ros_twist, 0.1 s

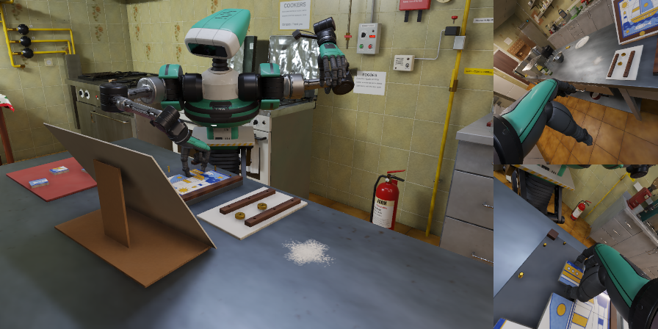R 468 -73 37, -1 0 -100, -68 73 0, 31, tips 15 14 124, 15 76 125, 7 45 63, -10 43 56, -22 42 51. L 379 366 307, 16 0 -99, -99 0 -16, 96, tips 15 12 123, 21 -106 124, 4 -106 125, -13 -107 122, -28 -104 102. Base. Camera 1627 68 468, -94 2 -34, 3 100 -1

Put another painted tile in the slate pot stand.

right_twist: {linear: {x: -0.001, y: -0.003, z: 0.022}, angular: {x: -0.25, y: -0.26, z: 0.09}}
right_gripper: {position: 0.032}
right_thumb: {thumb_x: 0.001, thumb_y: -0.016, thumb_z: 0.000}
right_index: {index_x: 0.000, index_y: 0.000, index_z: 0.000}
right_middle: {middle_x: 0.000, middle_y: 0.000, middle_z: 0.000}
right_ring: {ring_x: 0.000, ring_y: 0.000, ring_z: 0.000}
right_little: {little_x: 0.000, little_y: 0.000, little_z: 0.000}
left_twist: {linear: {x: 0.000, y: 0.000, z: 0.000}, angular: {x: 0.00, y: 0.00, z: 0.00}}
left_gripper: {position: 0.096}
left_thumb: {thumb_x: 0.000, thumb_y: 0.000, thumb_z: 0.000}
left_index: {index_x: 0.000, index_y: 0.000, index_z: 0.000}
left_middle: {middle_x: 0.000, middle_y: 0.000, middle_z: 0.000}
left_ring: {ring_x: 0.000, ring_y: 0.000, ring_z: 0.000}
left_little: {little_x: 0.000, little_y: 0.000, little_z: 0.000}
cmd_vel: {linear: {x: 0.000, y: 0.000}, angular: {z: 0.00}}
